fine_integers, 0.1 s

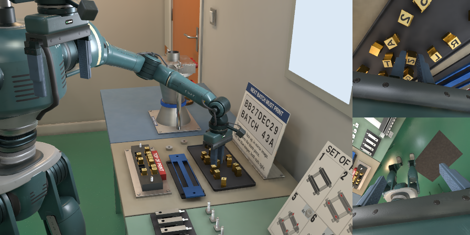R 370 -192 520, 0 0 -100, 0 -100 0, 110. L 400 513 29, 0 0 -100, -28 -96 0, 23. Base. Camera 887 -752 749, -42 82 -38, 89 46 0
36964,-19153,52007,-31414,-5,-5,11000,40032,51301,2922,31077,-4452,32,2301,0,0,0

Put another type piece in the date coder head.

36960,-19162,52007,-31412,-3,-7,11000,40032,51301,2822,31077,-4463,35,1,-5,3,1
